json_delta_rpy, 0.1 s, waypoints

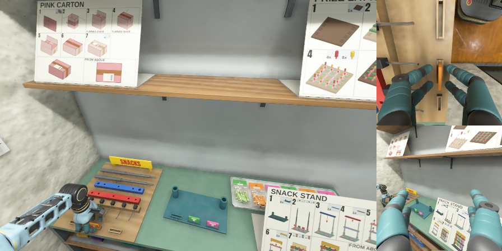R 330 -378 473, 74 67 -5, 67 -74 0, 112, tips 19 -66 131, 19 66 131, -19 66 131, -19 -66 131. L 322 548 42, 1 0 -100, -98 -18 -1, 24, tips 19 20 131, 19 -20 131, -19 -20 131, -19 20 131. Base. Head 20 32. Camera 135 31 776, 80 29 -53, 34 -94 0

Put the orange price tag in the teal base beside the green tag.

{"right": {"position": {"x": -0.1, "y": -0.2, "z": 0.0}, "thumb": {"thumb_x": 0.0, "thumb_y": 0.7, "thumb_z": -0.1}, "index": {"index_x": 0.0, "index_y": 0.3, "index_z": -0.6}, "ring": {"ring_x": 0.0, "ring_y": 0.1, "ring_z": 0.0}}, "left": {"position": {"x": 0.5, "y": -0.3, "z": -0.1}, "rotation": {"roll": -0.3, "pitch": -0.5, "yaw": -0.5}, "grip": 0.16, "thumb": {"thumb_x": 0.0, "thumb_y": -6.0, "thumb_z": -1.0}, "index": {"index_x": 0.0, "index_y": 5.0, "index_z": 0.0}, "middle": {"middle_x": 0.0, "middle_y": 5.0, "middle_z": 0.0}, "ring": {"ring_x": 0.0, "ring_y": -4.0, "ring_z": 0.0}}, "base": {"forward": 0.0, "left": -0.1, "turn_left": 0.0}, "head": {"pan": -0.1, "tilt": 0.0}}
